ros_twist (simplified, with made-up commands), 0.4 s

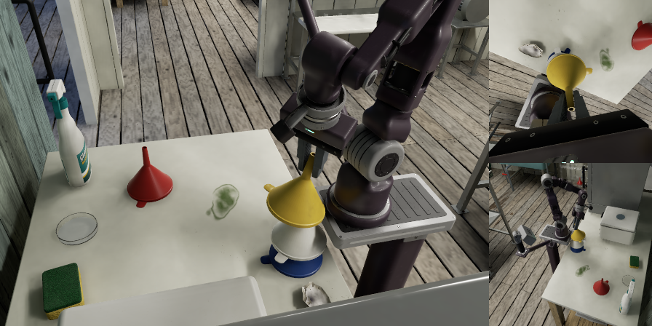R 225 -3 243, -15 -29 -94, 68 -73 12, 17. Camera 487 527 692, -20 -77 -61, -97 23 3

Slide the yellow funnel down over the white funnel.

twist: {linear: {x: -0.013, y: 0.001, z: -0.072}, angular: {x: 0.00, y: -0.07, z: 0.00}}
gripper: {position: 0.014}
